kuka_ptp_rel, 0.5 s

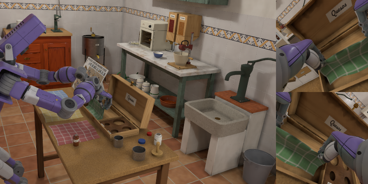R joints 87 21 -53 81 31 -80 43, 656 -81 91, 0 0 -100, 100 2 0, 0, tips 15 31 123, 21 44 124, 7 45 124, -13 47 122. L joints 87 22 -53 82 30 -81 45, 654 94 90, 1 0 -100, -100 -2 -1, 0, tips 14 -32 124, 21 -46 124, 4 -47 125, -12 -47 121. Torso joints 411. Base. Camera -63 -1680 877, 48 80 -35, 87 -49 8

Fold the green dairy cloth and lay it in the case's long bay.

R: PTP_REL {A1 -0.20, A2 3.54, A3 0.33, A4 10.80, A5 1.60, A6 -6.91, A7 3.92}
L: PTP_REL {A1 -0.88, A2 3.03, A3 1.39, A4 10.92, A5 1.00, A6 -7.51, A7 3.21}
SET_torso({t1 0.9})
